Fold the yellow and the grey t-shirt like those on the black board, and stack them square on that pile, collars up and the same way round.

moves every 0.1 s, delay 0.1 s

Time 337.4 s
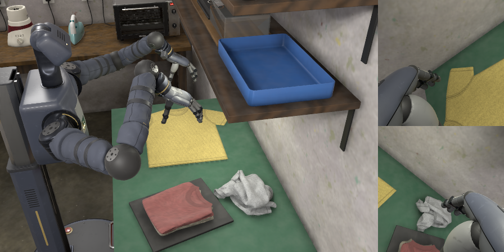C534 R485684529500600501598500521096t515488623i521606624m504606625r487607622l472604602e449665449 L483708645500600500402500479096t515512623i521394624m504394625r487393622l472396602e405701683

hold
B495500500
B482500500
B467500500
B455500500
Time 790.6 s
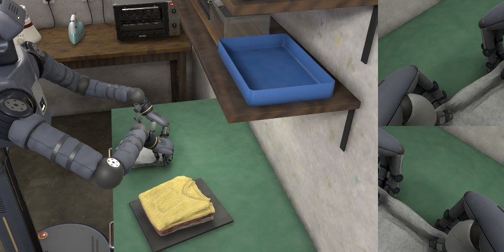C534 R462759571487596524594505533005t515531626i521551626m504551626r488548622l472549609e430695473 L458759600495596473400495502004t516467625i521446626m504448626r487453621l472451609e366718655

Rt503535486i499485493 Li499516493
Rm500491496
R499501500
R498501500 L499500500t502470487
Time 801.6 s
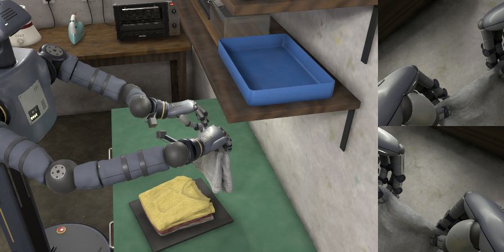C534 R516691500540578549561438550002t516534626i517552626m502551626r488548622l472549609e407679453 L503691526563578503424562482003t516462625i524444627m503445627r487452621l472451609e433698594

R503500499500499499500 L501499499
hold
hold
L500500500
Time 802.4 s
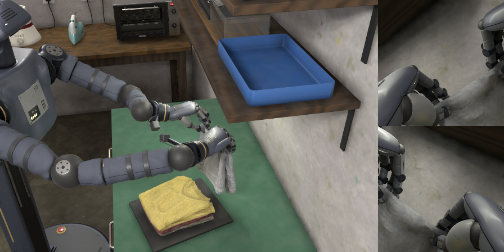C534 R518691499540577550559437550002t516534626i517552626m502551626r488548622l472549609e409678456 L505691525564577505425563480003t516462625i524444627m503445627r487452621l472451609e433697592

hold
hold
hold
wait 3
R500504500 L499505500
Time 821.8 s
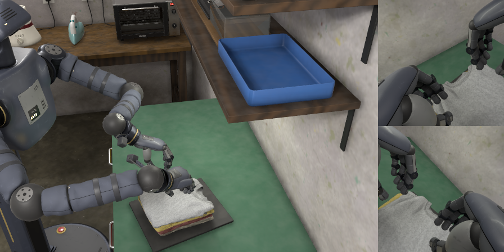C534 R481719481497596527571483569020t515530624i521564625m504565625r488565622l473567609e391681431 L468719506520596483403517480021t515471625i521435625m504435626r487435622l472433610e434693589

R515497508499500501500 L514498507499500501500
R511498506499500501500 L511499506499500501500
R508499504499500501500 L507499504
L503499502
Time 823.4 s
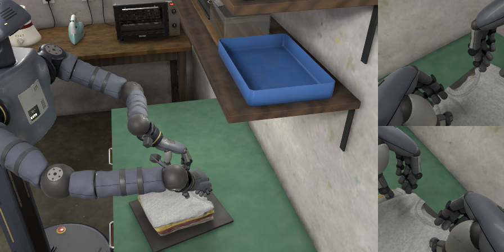C534 R493726483489597523572492569020t515530624i521564625m504565625r488565622l473567609e404680448 L482727510512597479402508480021t515471625i521435625m504435626r487435622l472433610e434695594

R502513499 L504515500499500501500
R502513499499500501500 L503514500499500501500
R502515499 L502515499
R502515501 L502515499500500501500
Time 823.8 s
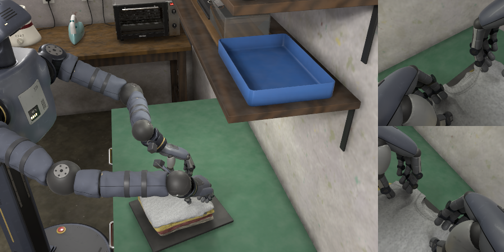C534 R494732483488597522572494569020t515530624i521564625m504565625r488565622l473567609e407681453 L484734510511597478402506480021t515471625i521435625m504435626r487435622l472433610e433697594

R501514500 L501514500
R501511500499500501500 L501512500
R500509499 L500509500499500500500
R500506500 L500506500
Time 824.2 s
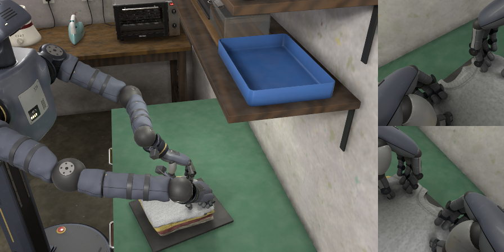C534 R495739483487597521572495569020t515530624i521564625m504565625r488565622l473567609e408682458 L485740510510597478402505480021t515471625i521435625m504435626r487435622l472433610e432700593

L500503501
L500501500
hold
hold
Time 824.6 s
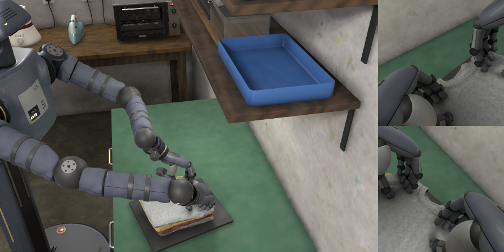C534 R495740483486597521572495569020t515530624i521564625m504565625r488565622l473567609e409682460 L485742510510597477402505480021t515471625i521435625m504435626r487435622l472433610e431700594

R500500501 L500500501m500500499
R500500502 L499500502
R499501503 L498500503
R498501504m501500500 L497500504
R498500504 L497500505m500500501
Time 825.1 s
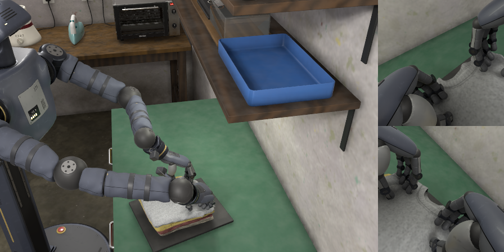C534 R495740484487597521572495569020t515530624i521564625m504565625r488565622l473567609e409683459 L485742510510597477402505480021t516471625i521435625m504435625r487435622l472433610e431701594

R498500504 L497501505t499501500
R498500504 L497500504
R499501504 L497500504
R499500505m499500500e499499497 L497501504
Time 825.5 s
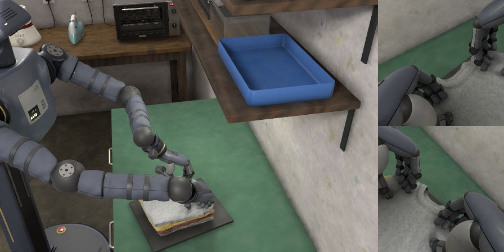C534 R494740485486597521572495569020t515530624i521564625m505565625r488565622l473567609e407684457 L483742512510597477402505480021t515471625i521435625m504435626r487435622l472433610e431701596

R499500505e498498496 L497501504
R499500503t500499500 L497500504t499500499
R499500503 L498500504
R499500503 Le501497503
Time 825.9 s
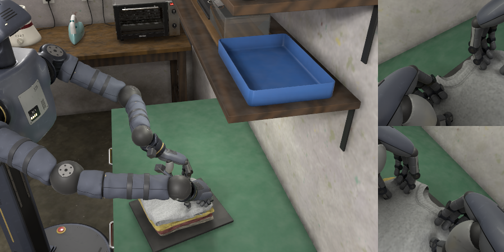C534 R493740487487597521572495569020t515529624i521564625m504565625r488565622l473567609e407684456 L482742514510597477402505480021t515471624i521435625m504435626r487435622l472433610e431702598

R499500502 L499500501
Rt501500500 Lt500501500i500499500m500501499r500503500l500502500
Lt500496499i500502499m500502499r500506500l500505500
L500500501t501491498i500504499m500503499
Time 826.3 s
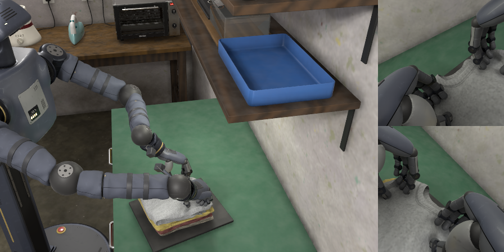C534 R493740488487597521572495569021t515529624i521564625m504565625r488565622l473567609e407684455 L482742515510597477402505480021t515471624i521435625m504436625r487435622l472433610e431701599

Lt501487497i500507499m500504499
Lt501489497
Lt500495499r500501500l500502500
R500499500t501494500i500506500m500505500r500505500l500506500 L500498500t500500501i499500500m500501500
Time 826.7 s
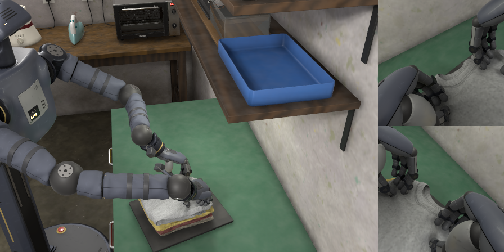C534 R493740488486597521572495569021t515529624i521564625m504565625r488565622l473567609e407684455 L482742515510597477402505480004t516460621i521441624m504439624r487440622l472438610e431701599

R500494500t501483500i500514500m500514500r500510500l500513500 L500494500t499509502i500494501m500495501r500495501l499495501
R499488501501500499500t501479500i500515500m500514500r500511500l500514500 L500488500t499520503i500484501m500486501r500487500l499488501
R499482500t500486500m500510500r500511500 L499482500501500499500t499526502i501480501m500483501r500483500l500484500
R499480499t499497500 L499478500t500520502m500485501l500488500
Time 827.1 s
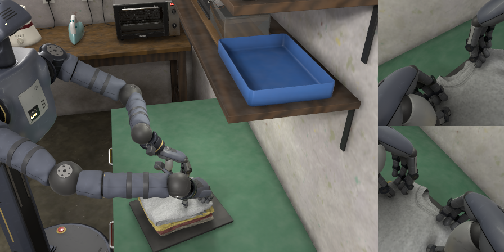C534 R493738488487597521572494569046t516515624i521576625m504576625r488574622l472579610e406683454 L482739515510597477402505480017t515467623i521435625m504434625r487436622l471434610e431700599

R499481500500500499500t499503500l500502500 L499479501501501499500m500492500r500490500l501489499
R499483500501500498500 L499483504501502498500t500504500
R497485499 L498484509502503498500
R495486499501500499500 L497484513502505498500e504490516
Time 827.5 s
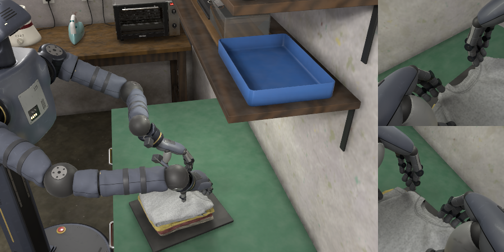C534 R493730488489597522572493569053t515512624i521580625m504580625r488581622l472583610e405681450 L481731516512597478402508481051t515486625i521420625m504420625r487421622l472418610e433697600

R494488498501500498500 L495485518503507498500
R493489498501500498500 L494487521503507499500
R491490498501500498500 L494488523503508499500
R491491497 L494490524504509498500
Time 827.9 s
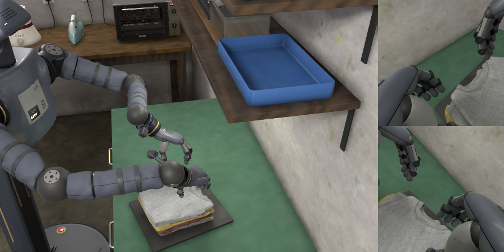C534 R490724487491597523572490569052t515513624i521580625m504580625r488581622l472583610e402680444 L479724523513597481401511490052t515487624i521420625m504420625r487420622l472417610e434694609

R491492497501500499500 L494492525504508498500
R491493498501500498500 L494493524503507499500
R492494498501501498500 L494495522503506499500
R493495498501501498500 L494496521503506499500e495492524
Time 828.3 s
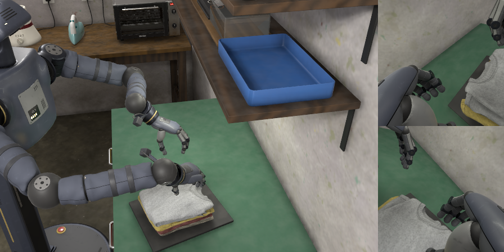C534 R487721486494597525571487569052t515513624i521580625m504580625r488581622l472583610e397680438 L477720534513598485401514503052t515487624i521420625m504420625r487420622l472417610e432691621

R493496497500502498500 L494497520503505499500e495491523
R493496497500503498500 L495497521503505498500
R492496498500504498500e487496486 L494498521503505499500
R492497498499505497500 L493498522503505499500
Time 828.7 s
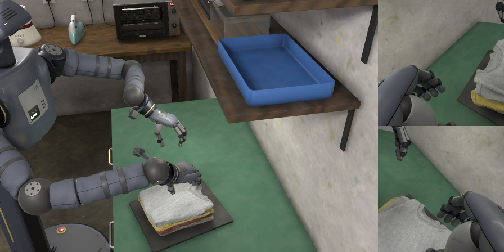C534 R484718485498597525573484567052t515513624i521580625m504580625r488581622l472583610e393680433 L474719543514598488402516512052t515487624i521420625m504420625r487420622l472417610e429688631

R492496497499506497500 L493498522503504499500
R492496497499507497500 L493498522503504499500
R492498498498507497500 L493498521503504499500
R492498498498507497500 L493499521503504499500
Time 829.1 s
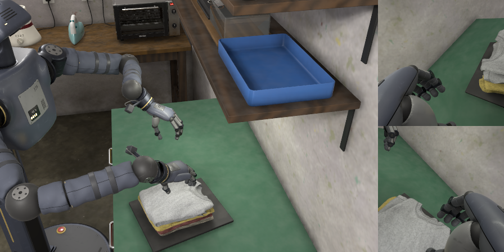C534 R480717484504597524578482560052t515513624i521580625m504580625r488581622l472583610e387678427 L471718553515598492403517519052t515487624i521420625m504420625r487420622l472417610e425685641

R492498498499507497500 L494499520502504499500
R493499498499507497500 L495499517502503499500
R495500499499505498500 L496499513
R497499499499503499500 L498500509501501500500
